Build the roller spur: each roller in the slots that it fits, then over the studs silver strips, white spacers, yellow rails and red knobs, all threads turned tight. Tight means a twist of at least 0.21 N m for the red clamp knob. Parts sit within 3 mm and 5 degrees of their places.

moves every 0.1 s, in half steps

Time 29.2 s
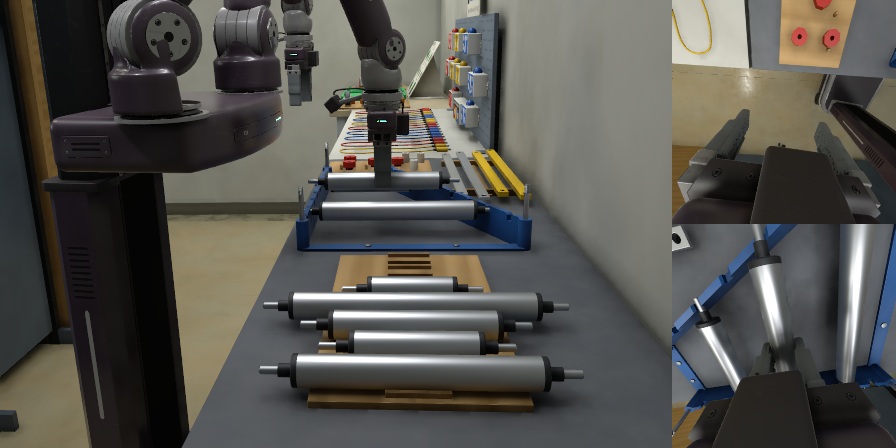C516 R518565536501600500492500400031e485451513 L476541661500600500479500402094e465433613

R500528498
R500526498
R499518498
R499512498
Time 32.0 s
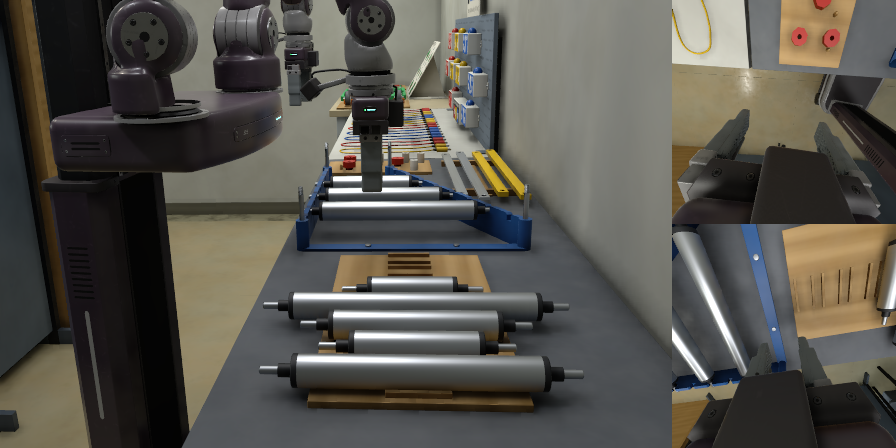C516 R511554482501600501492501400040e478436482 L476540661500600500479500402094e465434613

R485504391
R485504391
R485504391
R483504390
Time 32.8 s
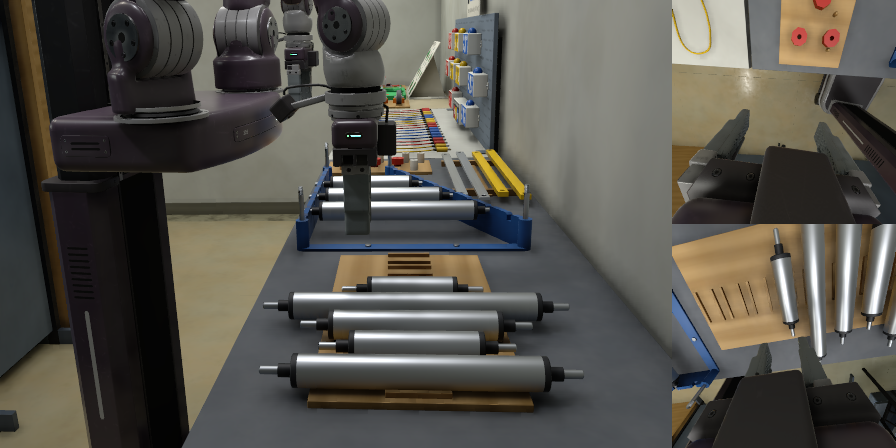C516 R504556436501600500492500400040e475438457 L476540661500600500479500402094e465434613

R487506412
R489506431
R493506453
R496508474
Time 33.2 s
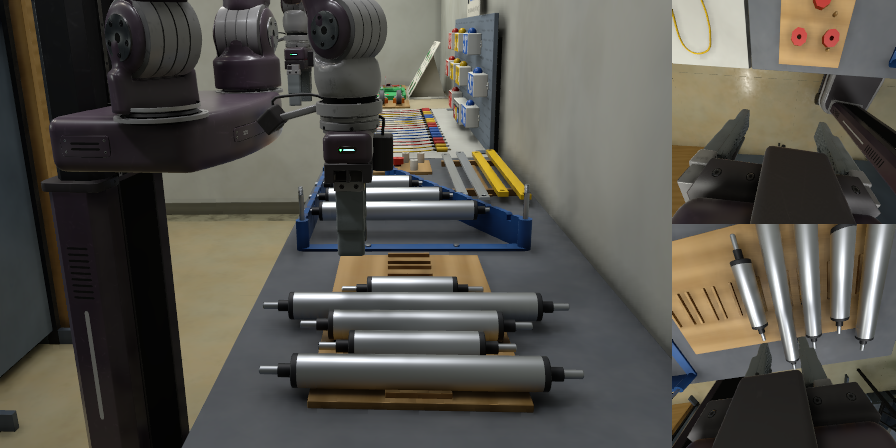C516 R503557424501600500492500400040e474441448 L476540661500600500479500402094e465434613

R497508487
hold
R499502498
hold
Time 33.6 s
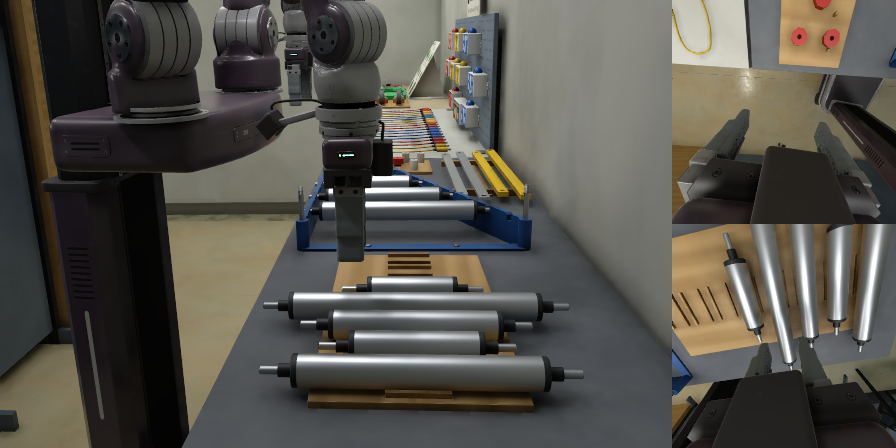C516 R502558423501600499492499400040e474442447 L476540661500600500479500402094e465434613

hold
hold
R513504499
R527512499
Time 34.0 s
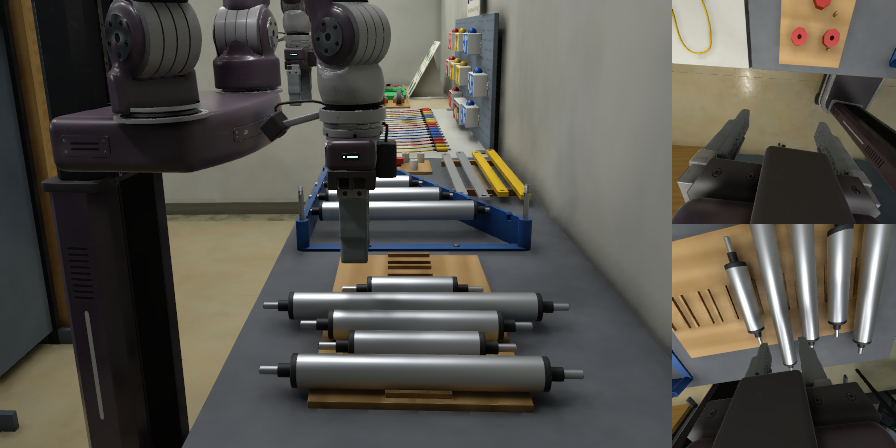C516 R504559423501600499492499400040e475443447 L476540661500600500479500402094e465434613

R542520496
R551526494
R555538495
R552548497
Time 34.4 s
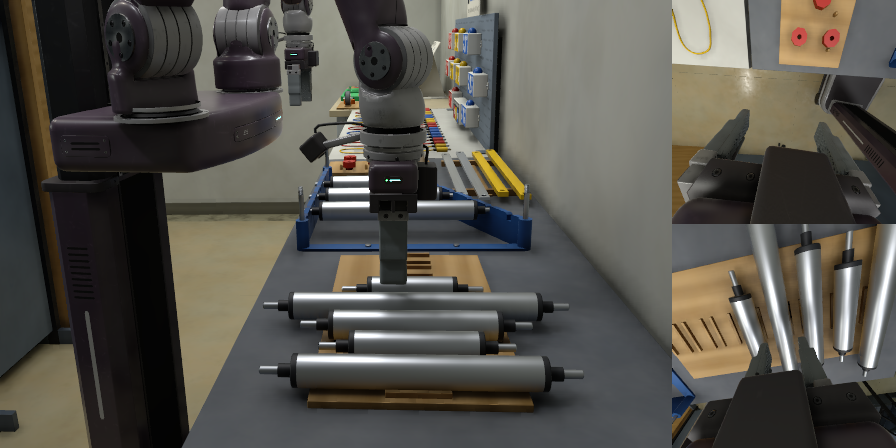C516 R515566422500600499492499400040e483450445 L476540661500600500479500402094e465434613

R536550497
R519544497
R507532498
R500520500
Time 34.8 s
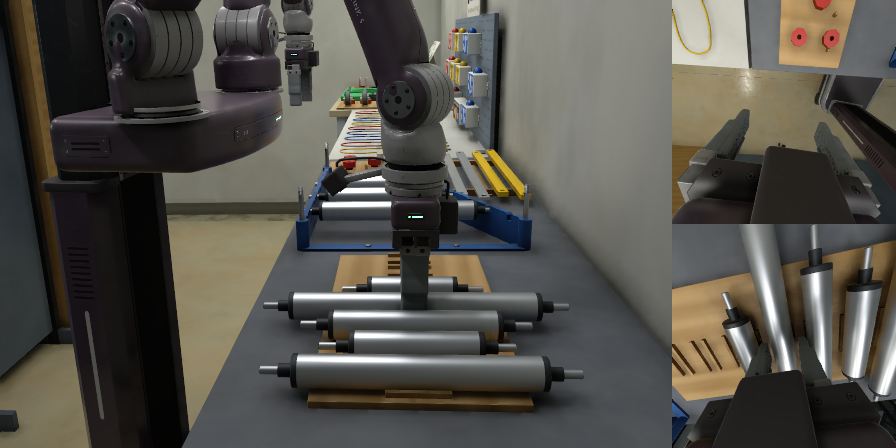C516 R519575421500600499492499400040e489458443 L476540661500600500479500402094e465434613

R498512501
hold
hold
hold
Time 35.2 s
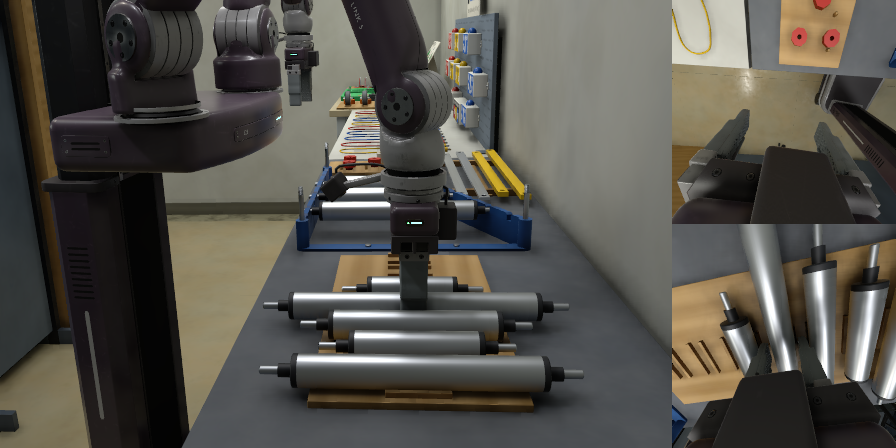C516 R519576421501600499492499400040e490459443 L476540661500600500479500402094e465434613

R499500498500500500460
hold
hold
R500498500
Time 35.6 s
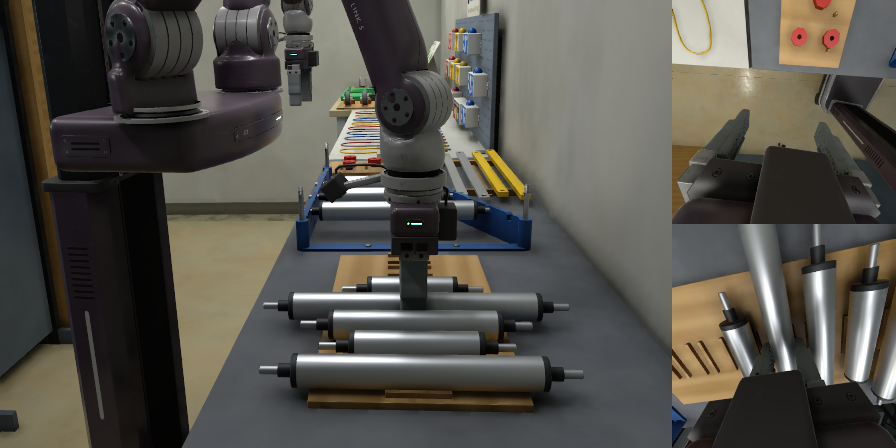C516 R519576421501600499492499400031e490459442 L476540661500600500479500402094e465434613

R500496500
R500480500
R499460504
R499442518
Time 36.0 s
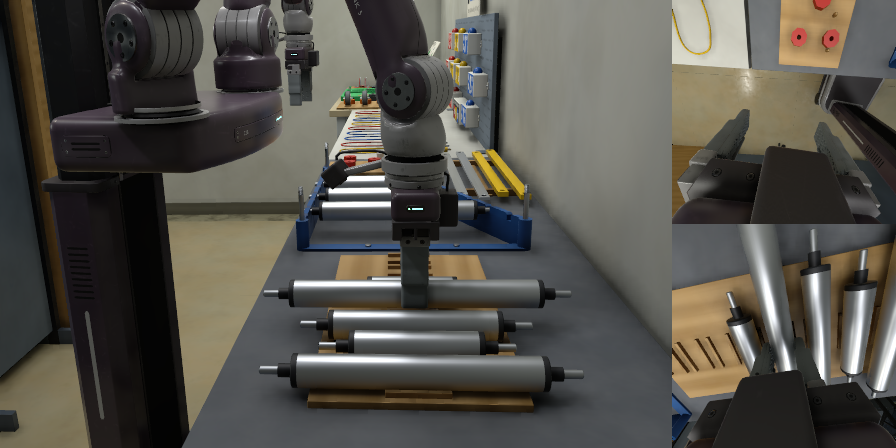C516 R519571422501600499492499400031e488456444 L476540661500600501479501402094e465434613

R498430539
R502430565
R504436588
R505446600
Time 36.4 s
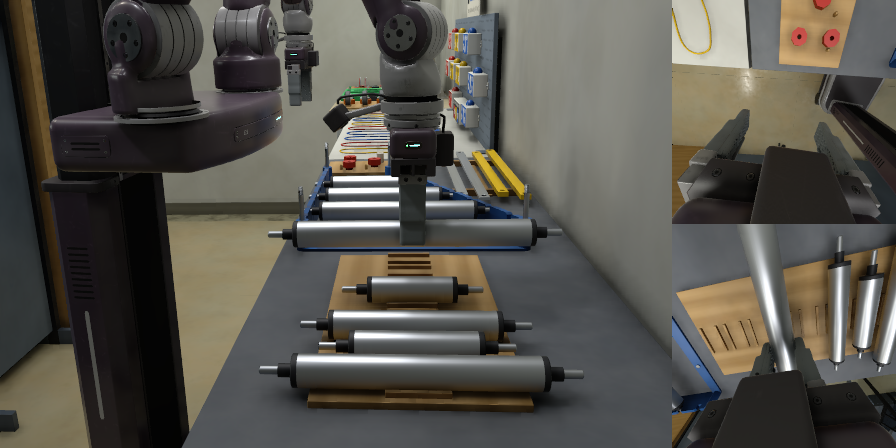C516 R521557437501600498492498400031e484445455 L476540661500600501479501402094e465434613

R504454604
R504458604
R504458604
R504458604
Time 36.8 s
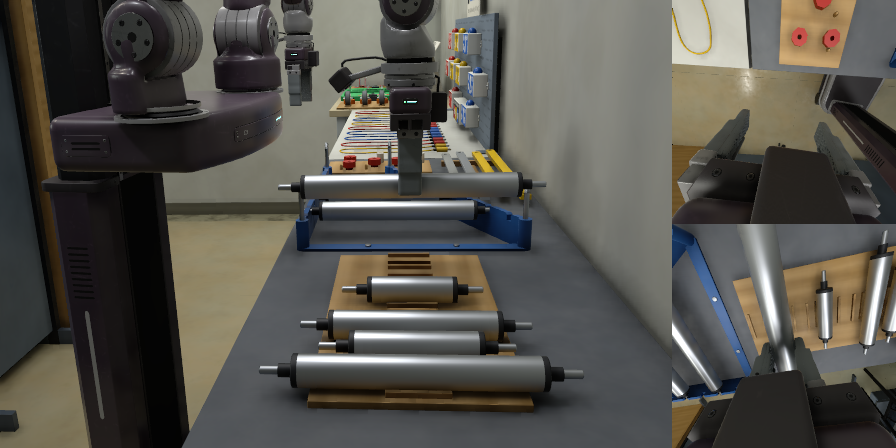C516 R522549457501600498492498400031e480437469 L476540661500600501479501402094e465434613

R504462606
R505468609
R507478611
R505498609
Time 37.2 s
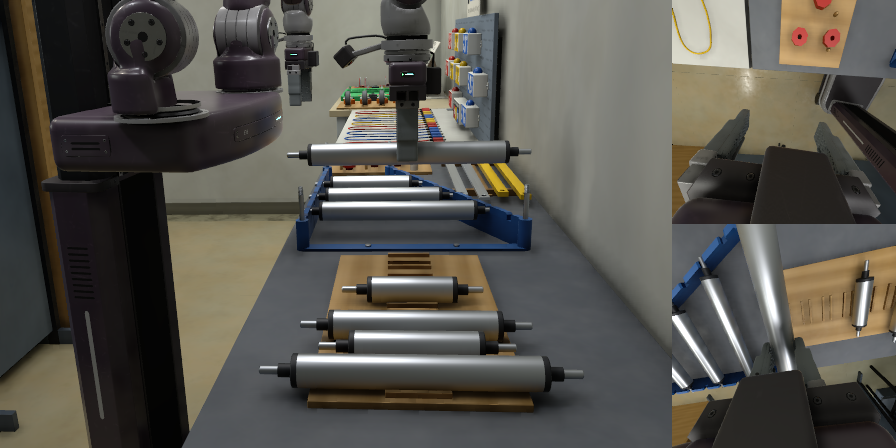C516 R524542483501600499492499400031e477434481 L476541661500600501479501402094e465434613

R505522600
R504554573
R501578544
R499576520
